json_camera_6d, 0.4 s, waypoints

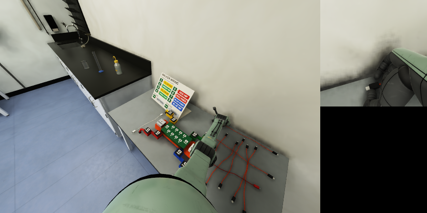R 525 130 979, -8 28 96, 99 -6 10, 17, tips 22 31 128, 23 81 130, 8 52 90, -14 48 79. Base. Head 0 44. Camera 772, 0 -72 -69
{"arm": {"position": [0.525, 0.130, 0.979], "rotation": [-0.086, -0.957, 0.276, 0.993, -0.061, 0.096], "gripper": 0.017, "thumb": [0.022, 0.031, 0.128], "index": [0.023, 0.081, 0.130], "middle": [0.008, 0.052, 0.090], "ring": [-0.014, 0.048, 0.079]}, "base": [0.000, 0.000, 0.000], "head": [0.000, 0.767]}

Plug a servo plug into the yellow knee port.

{"arm": {"position": [0.525, 0.133, 0.980], "rotation": [-0.084, -0.958, 0.274, 0.993, -0.057, 0.103], "gripper": 0.009, "thumb": [0.022, 0.036, 0.128], "index": [0.024, 0.075, 0.130], "middle": [0.008, 0.052, 0.090], "ring": [-0.014, 0.048, 0.080]}, "base": [0.000, 0.000, 0.001], "head": [0.010, 0.774]}
